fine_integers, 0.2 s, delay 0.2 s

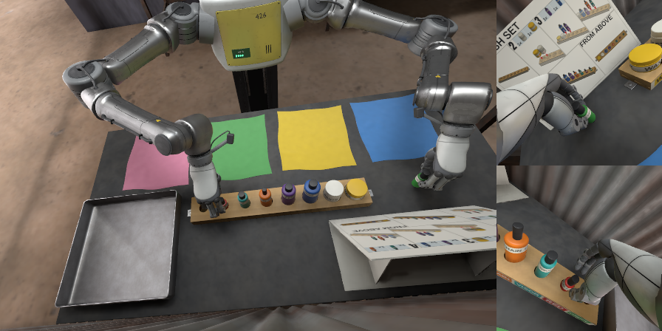R 686 -156 89, 0 0 -100, 100 -1 0, 40, tips 14 23 134, 26 79 135, 7 79 135, -11 44 71. L 683 446 72, 0 0 -100, -98 21 0, 15, tips 16 -33 134, 26 -68 135, 6 -61 134, -11 -46 60. Base. Camera 964 -6 759, -50 -7 -86, 7 99 -12
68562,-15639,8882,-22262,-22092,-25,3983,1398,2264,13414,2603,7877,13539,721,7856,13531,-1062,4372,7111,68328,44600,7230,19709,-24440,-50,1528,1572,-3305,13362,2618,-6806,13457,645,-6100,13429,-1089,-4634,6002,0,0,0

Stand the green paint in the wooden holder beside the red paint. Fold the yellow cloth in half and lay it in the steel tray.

67176,-20440,12572,-22629,-21741,-15,4618,1385,1884,13413,2605,8271,13541,721,8156,13531,-1064,4371,7120,64131,40151,10700,19704,-24440,-57,78,868,-4799,12894,2416,-5728,13100,618,-5930,13377,-1085,-4598,6012,4,15,-1
